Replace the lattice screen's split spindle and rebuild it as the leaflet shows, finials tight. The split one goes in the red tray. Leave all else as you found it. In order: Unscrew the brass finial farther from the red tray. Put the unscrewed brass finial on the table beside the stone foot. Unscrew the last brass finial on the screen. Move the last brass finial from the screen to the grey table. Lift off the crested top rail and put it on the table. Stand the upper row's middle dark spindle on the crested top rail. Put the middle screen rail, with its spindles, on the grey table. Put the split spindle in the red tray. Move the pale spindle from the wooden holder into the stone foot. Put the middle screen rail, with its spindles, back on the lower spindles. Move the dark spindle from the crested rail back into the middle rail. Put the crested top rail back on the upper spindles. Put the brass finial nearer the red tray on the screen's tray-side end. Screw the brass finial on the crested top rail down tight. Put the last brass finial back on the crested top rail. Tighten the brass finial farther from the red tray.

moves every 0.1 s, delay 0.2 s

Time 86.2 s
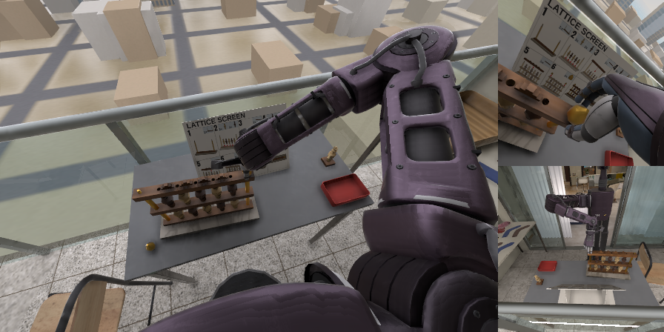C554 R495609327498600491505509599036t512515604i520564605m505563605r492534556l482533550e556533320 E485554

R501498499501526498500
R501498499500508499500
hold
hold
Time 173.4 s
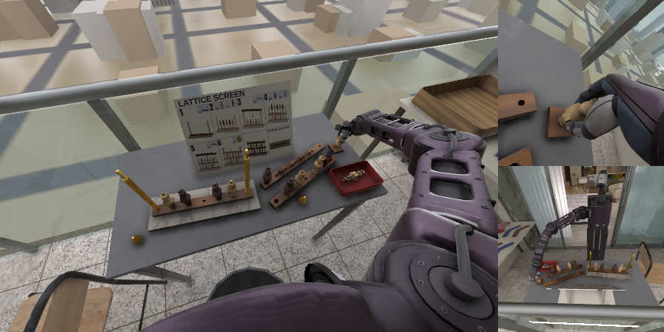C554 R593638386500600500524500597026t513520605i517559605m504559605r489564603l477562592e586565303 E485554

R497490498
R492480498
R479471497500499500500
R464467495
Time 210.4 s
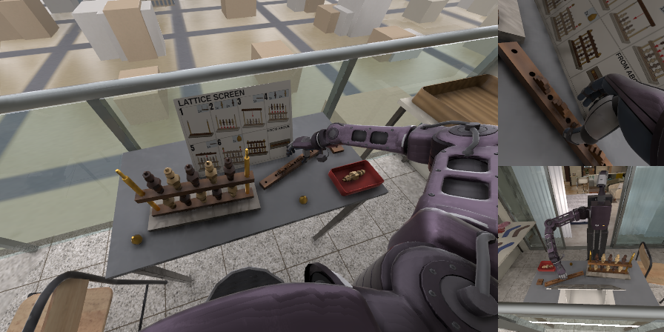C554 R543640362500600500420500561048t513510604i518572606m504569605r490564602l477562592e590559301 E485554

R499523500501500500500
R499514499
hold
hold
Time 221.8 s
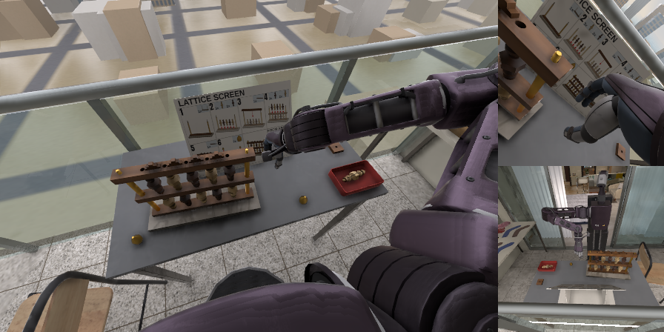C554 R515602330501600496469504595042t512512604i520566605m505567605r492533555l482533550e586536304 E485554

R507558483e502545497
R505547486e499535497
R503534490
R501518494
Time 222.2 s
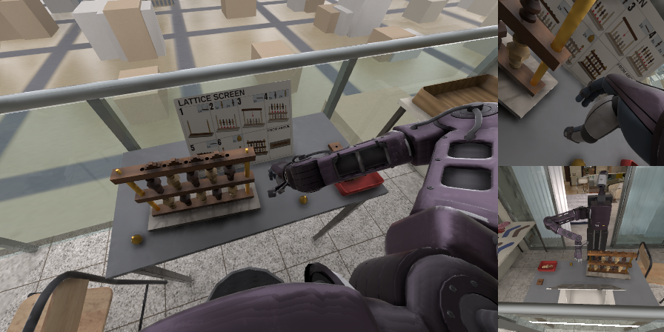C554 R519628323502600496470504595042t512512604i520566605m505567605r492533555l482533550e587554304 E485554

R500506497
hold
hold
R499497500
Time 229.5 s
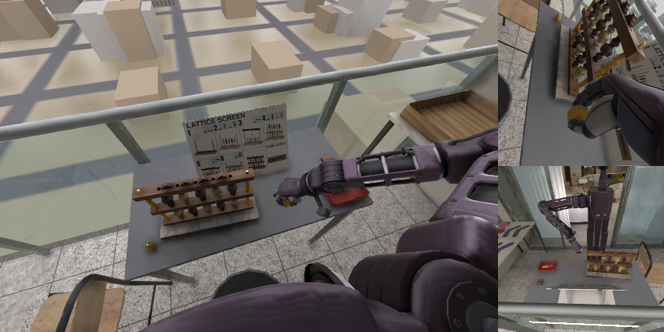C554 R527635313509600498406509532019t512524604i520554605m506557605r492535547l482535543e597549293 E485554

R465452509499450500500t501513496i499495498m500492497
R466457513499449500500t501511497i499496498m500493497
R469464516499449500500t501509498i499497499m500494498
R474474515499449500500t501511497i499495499m500492497e448487533
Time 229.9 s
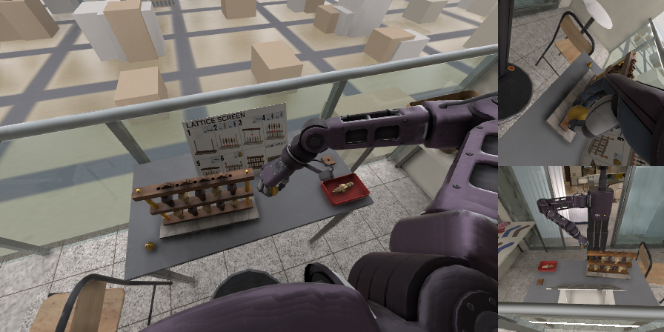C554 R513612314508600505409510460019t512523604i520554605m505557606r491536547l482535542e587543304 E485554

R479482513500449500500t502519494i499491498m500488496l500499501e447483527
R484489511501449500500t503527490i499488496m499485494e445475520
R487494510500449500500t503526490e442469514
R489498510501450500500t502524491m500486494e443468507
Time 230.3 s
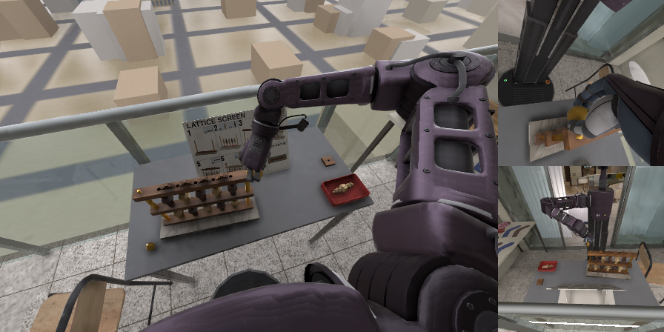C554 R503601320503600508460509409020t512523604i520554605m505557605r491536547l482535543e567538317 E485554

R490500510501450500500t502521493i498491498m500487495e442466500
R492503508500454500500t502519494i498492498m500489496e445470495
R493505507500459499500t501516495i498494498m500491496l500501499e452477493
R494510505499472498500t501512496i499495498m501493497e464494497
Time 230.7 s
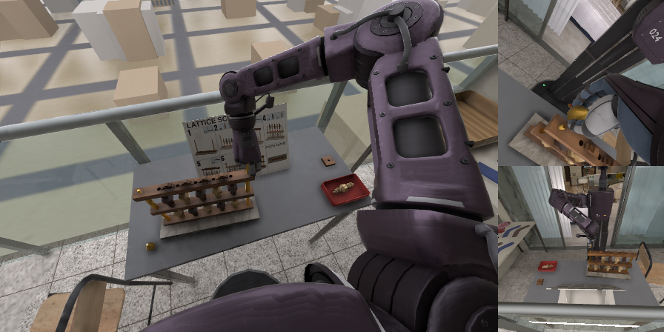C554 R498600325496600508532509406019t512524604i520554605m505557605r491536547l481535543e543524321 E485554

R496513503497486497500t501509498i499497499m501494498e475504500
R499510501498495498500t501508498m500494498l501500500e486505501
Rt501514497i499494499m499491497e495501500
R499500498t502521493i499491497m499488495
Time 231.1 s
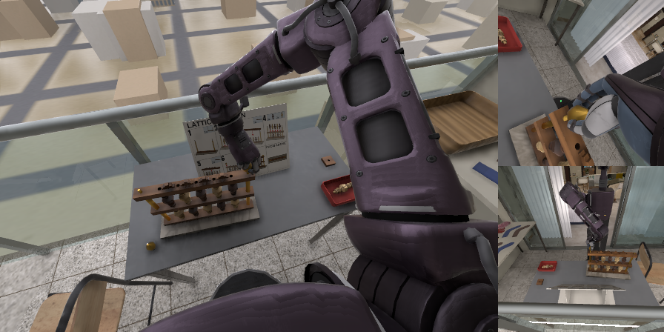C554 R496603328496600505568506427020t512523604i520554605m506557605r491536547l481535542e527520320 E485554

hold
R499499498t501518494m500490496
Rt501516495i499493498
hold
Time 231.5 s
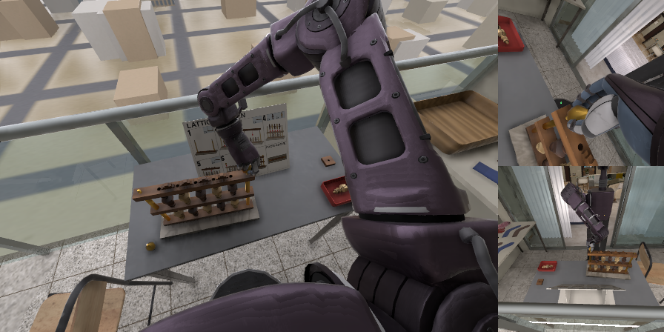C554 R496605328497600503570505428019t513524604i520554605m505557605r491536547l482535543e525521319 E485554

R500499498
R500499497
hold
hold
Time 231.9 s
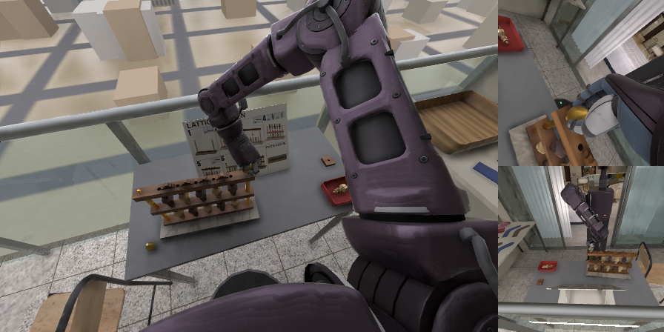C554 R496605328497600503569505428019t513523604i520554605m505557605r491536547l482535543e526521319 E485554

hold
R500500499500500501500
R500501499500500502500e507504502
R500502498e507505503
R500502498e504504502
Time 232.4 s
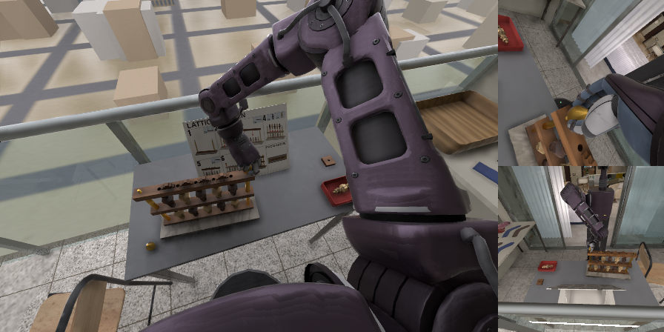C554 R496605327496600503569505428019t513523604i520554605m505557605r491536547l482535543e526520319 E485554

R500502499e501503501
R499502499e500503501
R499502499
R499502499
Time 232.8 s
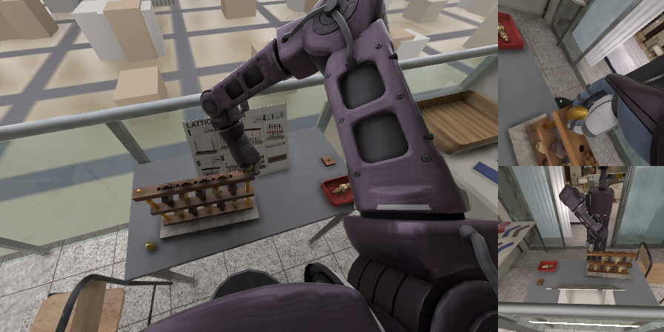C554 R496607327495600503569506428019t513523604i520554605m505557605r491536547l482535543e528522320 E485554

Rt501515495i499494498
R499500498
hold
Rt501519494i499492498m500489496
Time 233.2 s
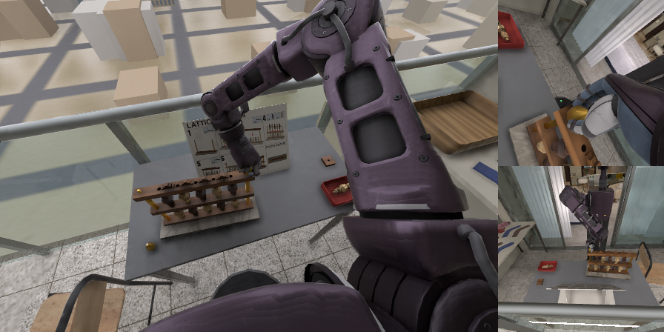C554 R496608328495600503569506428019t513523604i520554605m505557605r491536547l482535543e528523320 E485554

Rt502524492i498490497m500486495
R499502499t502524491m500486494
R499504499t502523492
Rt501520493i499491497m499488495
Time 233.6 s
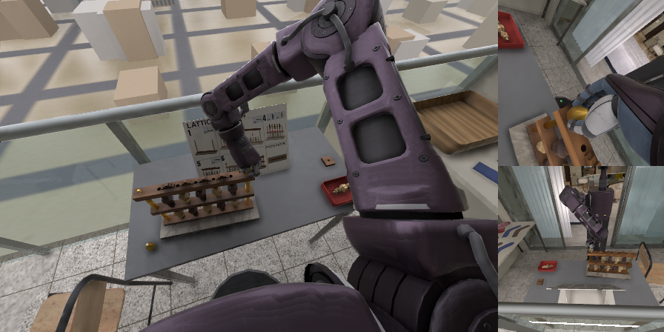C554 R496608328495600503569506428019t513524604i520554605m506557605r491536547l482535543e528523320 E485554

R499501498500503500500t501518494i499492497m499490496
R499501498500522500500t501517495i499493498m499491497
R499501497500543500500t501516496i499495499
R499501497500554500500t501517495i499494499m500490497e541517505
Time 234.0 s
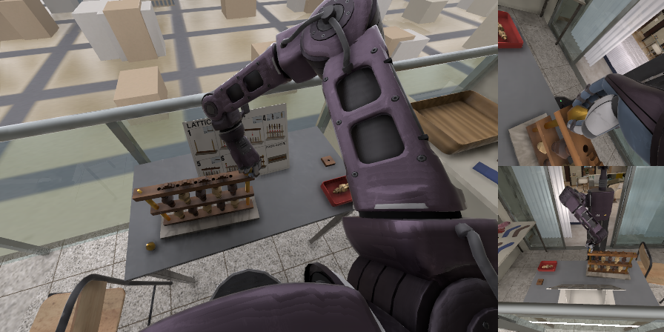C554 R496609328495600504566506425019t512523604i520553605m505556605r491536547l482535543e528524321 E485554

R499501497500556500500e550522503
R498501497500557500500t501515496i499495498m500492497e555525499
R498501497500557500500t501512497i499496499m499493498e557527494
R498501497500558500500t501510497i499498499m499494498e555523489
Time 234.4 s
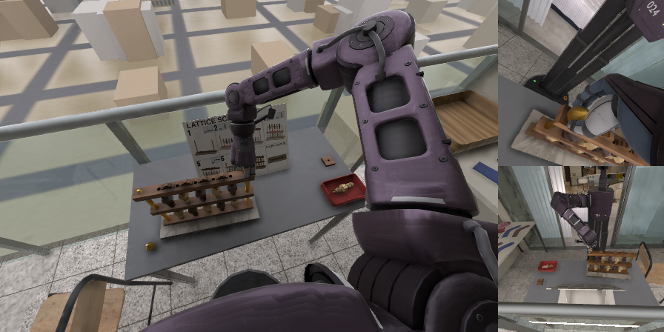C554 R496609327499600506506506400019t512523605i520553605m506557605r491536547l482535543e542530322 E485554

R498501498500556500500
R497501498500556500500t501511497i499497499m500493498e536500485
R497501499500554501500t502517496i499494499m500491497e530496485
R498501499500545501500t503526491i499490497m500487495l500500501
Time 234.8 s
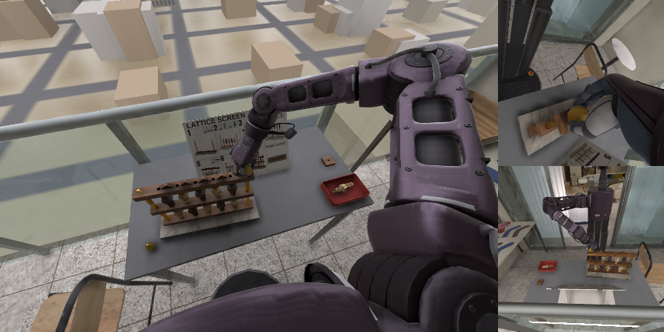C554 R496609326504600505431507428020t512522604i520554605m505557605r491536547l482535543e563537319 E485554

R498501500500536501500t504529489i498488496m499485494
R498501500500531500500t503526491i498490497m499487495e498477495
R498501500500530500500t503522493i498492498m499489496e494480497
R498501499500530500500t502518494i499494498m500490496l500500499e503495497
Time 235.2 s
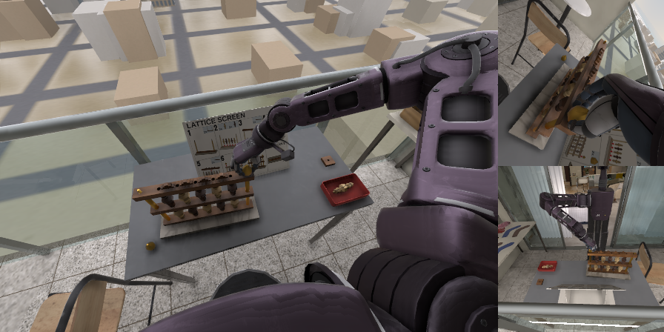C554 R495609326506600502401506485019t512523604i520553605m506556605r491536547l482535543e571532314 E485554

R498501499500529500500t502514496i500496499m500492498e512517498
R498501500500530500500t502511497i500497499m501494498e516532499
R499501500500534500500t502508498i500499500m501495499l501500500e511536501
R499501500500544500500m500495499r500500501l501499501
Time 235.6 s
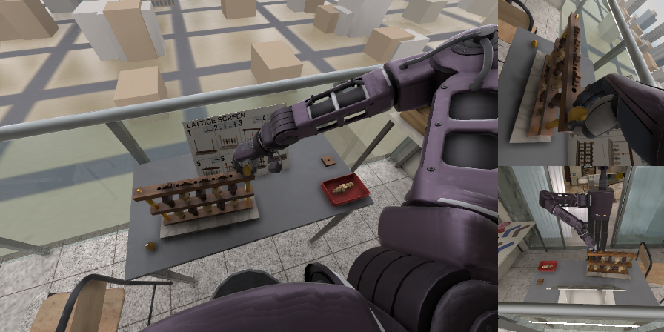C554 R495609326506600499405507532019t512523605i520553605m505556605r491536547l481535542e572530313 E485554

R498501501501553500500t502509498m500493498
R498501501501557500500t502512497i499495498m499491497l500500501e467506517
R498501501500557500500t502514497r500500499e450483519
R499501501500556499500t503515496l500501500e440466517
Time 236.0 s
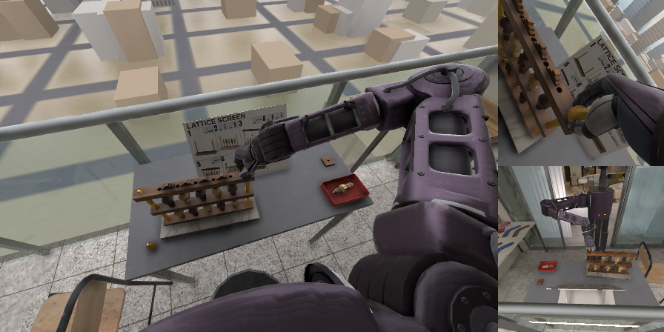C554 R494609326504600495445506584020t512523604i520554605m506557605r492536548l482534543e572542315 E485554

R499500501500556499500t503518494i499494498m500489496e431457509
R500500501500557499500t504519494i499493498e432457501
R501500500500557498500t504520494m500488496e436465494
R501500500500556498500t504521493i499492498l500500499e444471490
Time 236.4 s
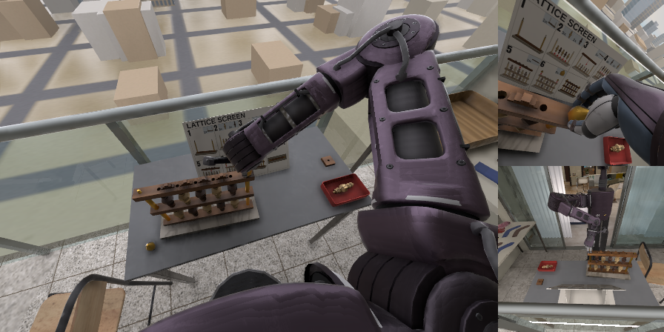C554 R494609327499600493512507599019t512523604i520553605m505557605r492536547l482535543e549531322 E485554

R500500499501549499500t503521493e458481490
R500500499501528500500t502520494
R500500499500510500500t502517495i498493498m499490497
Rt502515496i498494498m499491497
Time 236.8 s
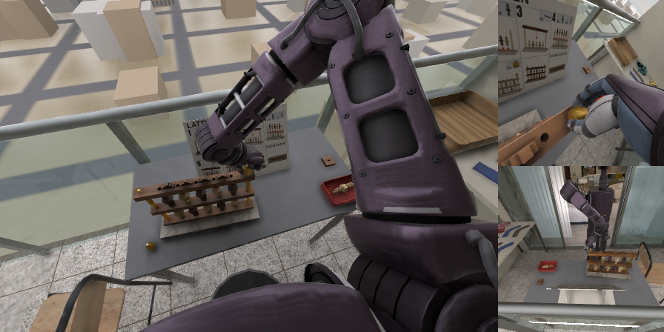C554 R495609328496600496581506558019t513524604i520554605m506557605r492536547l481535543e527518319 E485554

Rt502512497i499496499m499493498
R499500498500499500500t501507498i500498499m500496498
R500499497500499501500t500501500i500499500m500499500
R501498497500498502500t500498500i500501500m501501500
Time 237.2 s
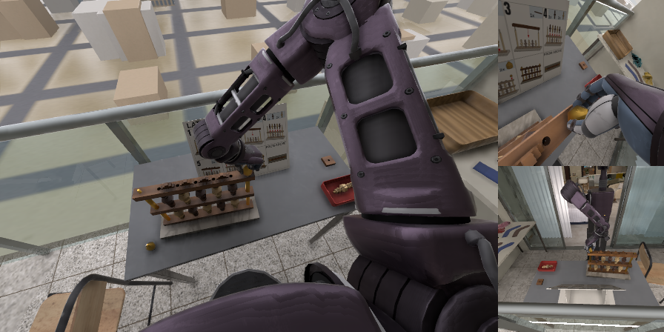C554 R495609328495600496583506555019t513523605i520554605m505557605r492536547l481535542e526518318 E485554

R501498497500497501500t500496500i500503500m500503500
R500499497500488501500t499492500i500508500m500508500r500499501l500500501
R499499498500468500500t499492500i500509500m500507500l501498502e509492498
R498499499500451500500t500496500i500506500m500503500r500498505l500499503
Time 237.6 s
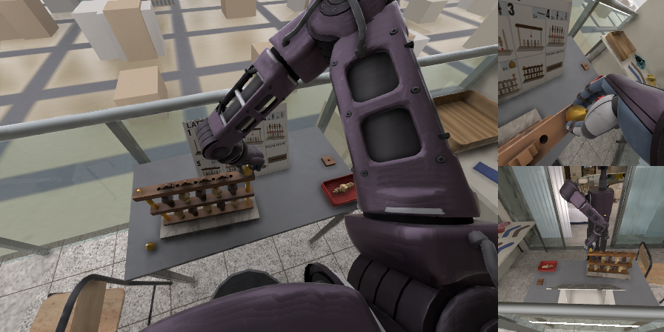C554 R496608327494600495581508559026t513520605i520557605m506559605r492536547l481535542e527517318 E485554

R498500499500443500500r500499504l501498505e532498500
R499500498500443500500e553515504
R499500498500442501500r500500502l500500503e571533504
R499500499500443501500t500501500l500500501e576543498
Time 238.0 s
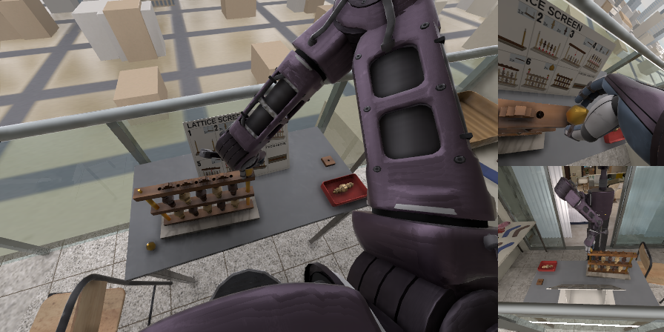C554 R495609327498600492533508594037t513514605i520564605m506564605r492534551l482534546e535515318 E485554

R500500499500443501500r500500502l500500501e572545490
R500499499500444500500e555529485
R499499499501445501500r500500502l500500501
R498500498500449501500
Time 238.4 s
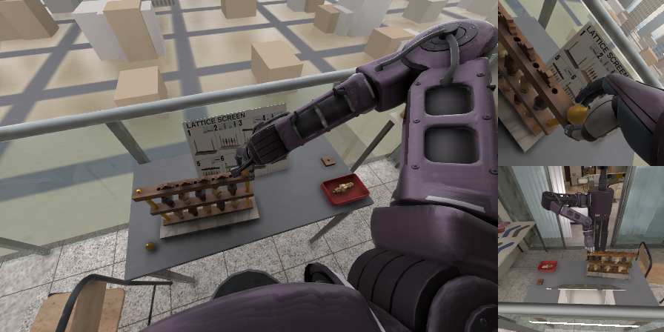C554 R495609326505600493443509582036t513515605i520564605m506564605r492534553l482533549e563531317 E485554

R498499499499459501500e492471496
R499499501500469501500r500500501l501500501e486475499
R499499502501473501500e498496500
R499499500500472500500e512524502
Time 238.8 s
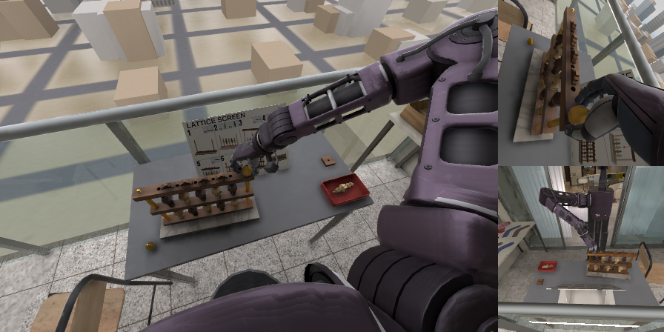C554 R495609326508600497404509528036t513515605i520564605m506564605r492534555l482533550e569527313 E485554

R500499498500466500500e518545503
R501500498500458500500e510546505
R501500499500452500500
R499500499500447500500
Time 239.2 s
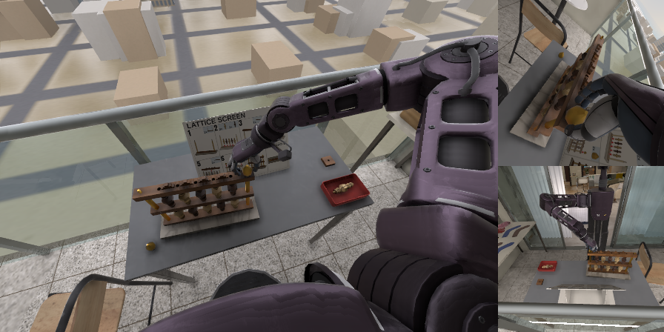C554 R495609326508600502402508483036t513515605i520564605m506564605r492534555l482533550e571534314 E485554

R498500499500443500500e469508515
R499500499500442500500e463500515
R500500499500442500500e457485513
R500500499500442500500e449471510
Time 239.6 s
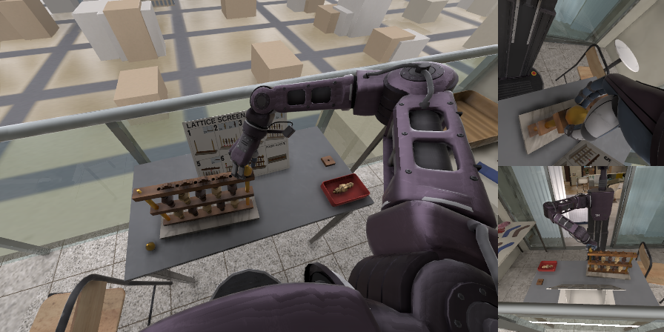C554 R495608327504600507442508419036t513515605i520564605m506564605r492534555l482533550e564544319 E485554

R500499500501441499500e447466505
R500499500502442499500e449468500
R500499500502442499500e452468495
R501499500501442499500e457471492
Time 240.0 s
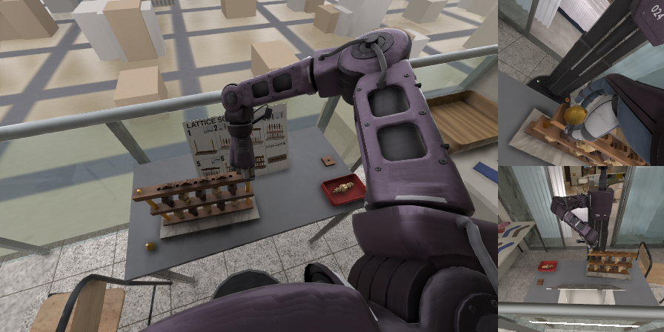C554 R495609326497600507522507403036t513515605i520564605m506564605r492534555l482533550e545535323 E485554

R501499500500453499500e471481493
R500500500500475500500
R500500500501493500500
hold
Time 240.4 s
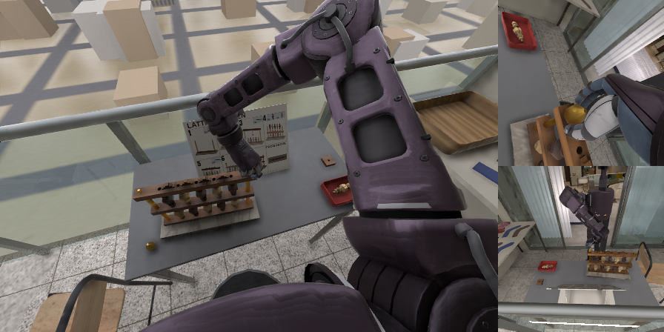C554 R496609327494600504579508439036t513515605i520564605m506564605r492534555l482533550e528524321 E485554

hold
Rt500506500i500495500m499495500
hold
Ri500495500m500495500
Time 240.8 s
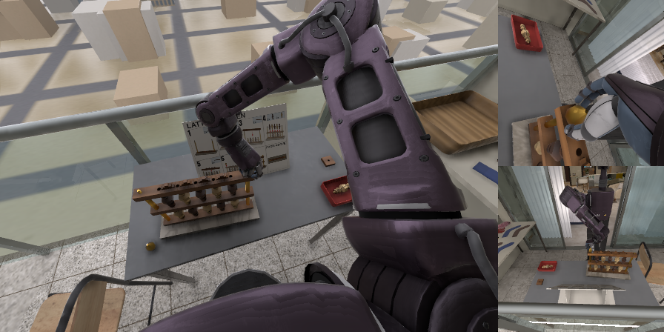C554 R496609327493600504582508444036t513515605i520564605m506564605r492534555l482533550e527524321 E485554

Rt500505500i500495500m500495500
Rt500505499i500498500m500498499
Rt502522492i499491497m500491496r500500498l500500498
Rt505537482i497483494m499483492
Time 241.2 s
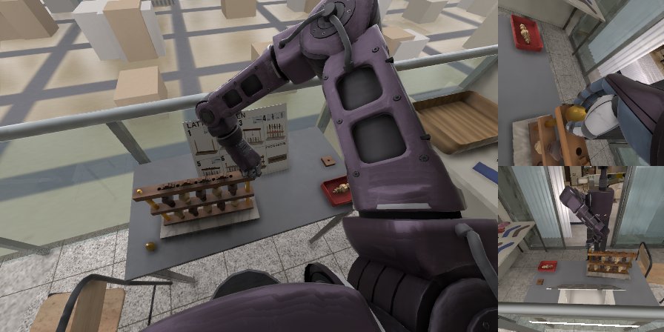C554 R496609327493600504582508444025t513520605i520558605m505558605r492534555l482533550e527524321 E485554

Rt507544473i497478491m499479489r500500497
R500499498500510500500t507544471i497476490m499477488l500500498
R500499497500533500500t507543473i497477490m500478489r500500498e510503502
R501499497500551500500t506539477i497479491m501481490r500500498l501500498
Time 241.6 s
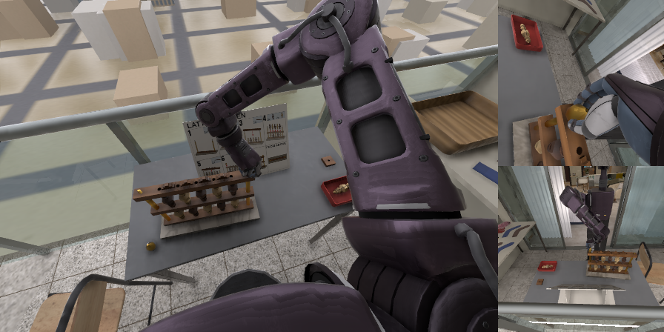C554 R496609327494600504582508443019t512524604i520556605m504556604r492534553l482533548e528524321 E485554

R500499497501558500500t505534482i500483494m500484493r500500498l501501498
R500499498501559500500t504529487i502486496m499488495r500500498e543516503
R500500498500560500500t503523491i501490497m498491496r500500498l500500498e554524501
R500500497500560501500t503517494i500493498m499494497r500500498l500500498e559529497
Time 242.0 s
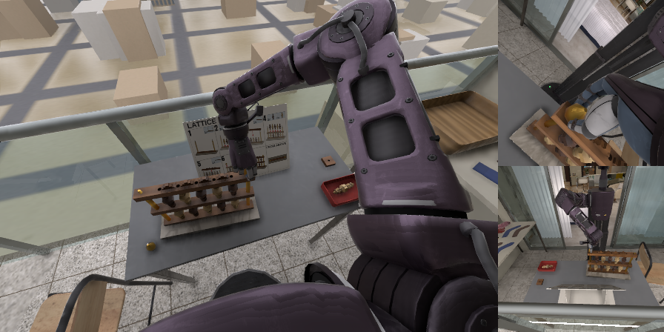C554 R496609327498600508525509404020t512524604i518556605m506556605r492534551l483534546e535526322 E485554

R500499497500559500500t503514496i500495499m500496499r500501498e555523492
R500499497500558500500t505516496i499494499m500495499e547514488
R499499498500559500500t506524491i499490497m500491497l500501499
R499499498500556501500t507532486i498485495m500486494r499501499e532497485
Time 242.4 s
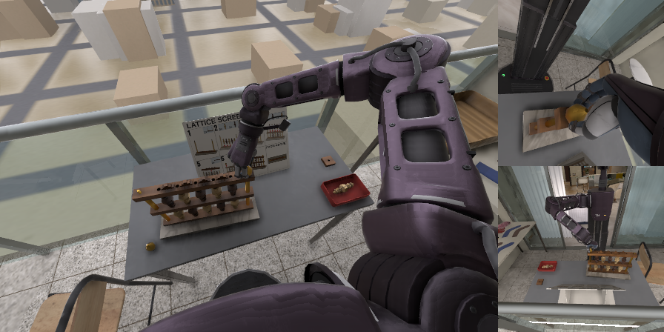C555 R496609327506600507444509418021t510523604i520557605m505556604r492534548l482534544e556536320 E485554

R498499497500549501500
R498500498500545501500t508533484i498484495m499485494
R498500498500539500500r500501499
R498499497500534500500t508531485i498485495m499486494e494473495
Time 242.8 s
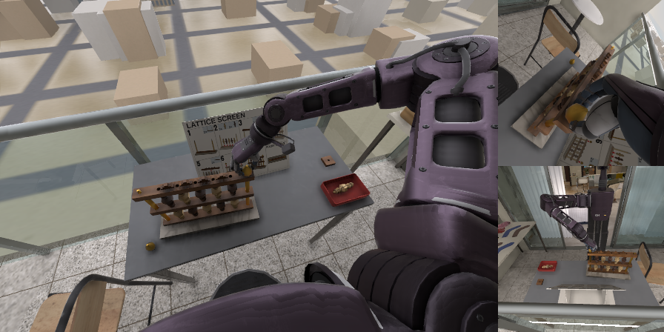C554 R495609327508600502402509480019t510524604i520556605m506556604r491535547l482535543e569534315 E485554

R498499497500529500500t507529487i498486495m500488495e504496497
R498500497500528500500t507526489i498488496m501490496e517519498
R498500497500535500500t507522492i498491497m501492497e518534500
R498500497500546500500t507520493m500493498
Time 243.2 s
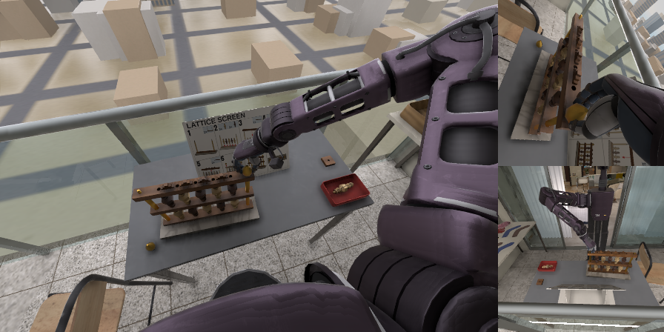C554 R496609327508600498403509522019t511524604i520556605m504555604r491536547l482535543e569526313 E485554

R498500498500553500500t507519494i498492498m500493498
R497500498501558500500t506520493i498490497m500492497
R497500499501559500500t506524490i498487496m500490496e460496518
R496500499500559500500t506528488i499486495m500489495e442471517
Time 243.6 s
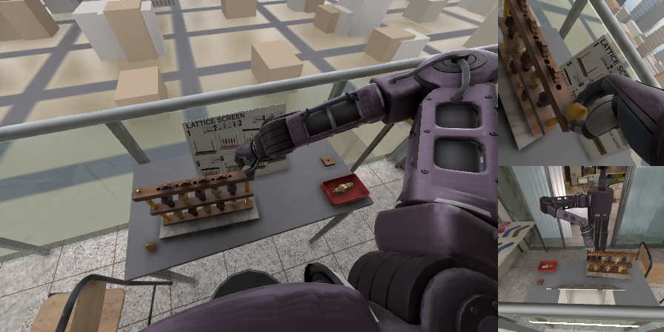C554 R495609327506600493433509574020t512523604i520557605m505556605r491536547l482535543e571538315 E485554

R497500499500558500500t506533484i498483494m500486494e431456510
R497499499500559499500t507537481i498481493m500484493e428453501
R498499500500559499500t508537480e429456491
R498499500501559499500t508536482e443471489
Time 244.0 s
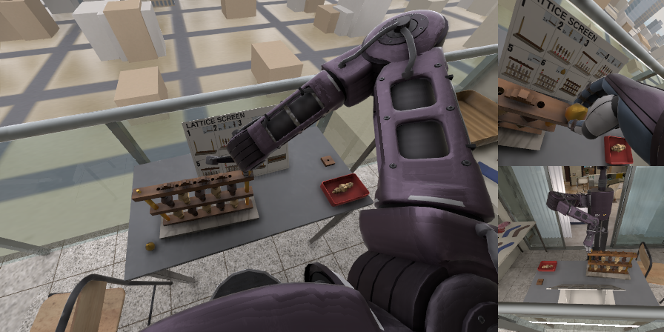C554 R495609327498600491511509599020t512524604i520556604m505556604r491536547l482535543e549529321 E485554

R498499501501548499500t507533484i498484495m499485494
R498499501500526500500t507530486i498485495m499486494
Rt507526489i498487496m499488495
R499499501500501500500t507523491i498488496m499490496
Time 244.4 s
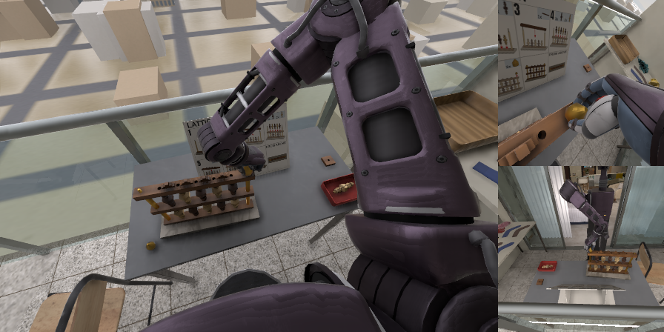C554 R496609327494600495579508561019t512524604i520557605m506556605r491536547l482535543e528518319 E485554

Rt506521492i498489497m499491496
Rt503512496i499494498m500495498
Rt499501500i500499500m501500500
R498499501500498500500t499498500i501502500m501503500
